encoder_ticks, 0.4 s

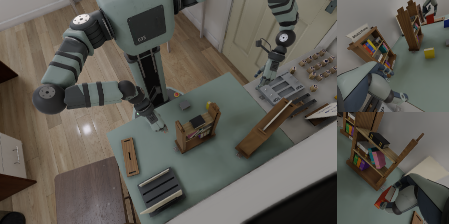R joints 95 43 64 132 52 46 -11, 417 -111 122, -1 20 -98, 100 3 -1, 25, tips 13 12 104, 12 61 105, 5 38 53, -8 36 47. L joints 119 29 -37 91 -65 -18 -46, 440 363 142, -17 -25 -95, -82 57 -1, 38, tips 12 -4 105, 12 -73 105, 6 -36 62, -8 -34 55. Torso joints 777. Base. Camera 748 -182 891, -44 14 -89, 46 88 -9
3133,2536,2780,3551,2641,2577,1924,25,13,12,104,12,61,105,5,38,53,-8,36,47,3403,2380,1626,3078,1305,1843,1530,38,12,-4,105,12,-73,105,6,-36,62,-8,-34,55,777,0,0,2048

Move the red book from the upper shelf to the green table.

3017,2603,2713,3452,2357,2609,1622,9,14,27,102,14,48,102,5,38,53,-8,36,47,3401,2382,1627,3076,1305,1843,1530,38,12,-5,105,12,-74,105,6,-36,62,-8,-34,55,778,0,0,2048
